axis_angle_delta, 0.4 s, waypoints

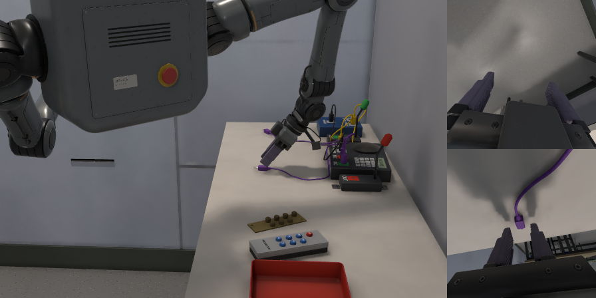R 127 -508 818, 41 44 -80, -73 69 0, 33. L 531 -55 900, 0 0 -100, 0 -100 0, 94. Base. Camera -1034 486 1416, 76 -55 -35, -59 -81 -1

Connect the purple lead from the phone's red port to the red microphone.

right position: 0.1 0.0 -1.7
left position: 0.0 0.0 0.0
base: 0.0 0.0 0.0
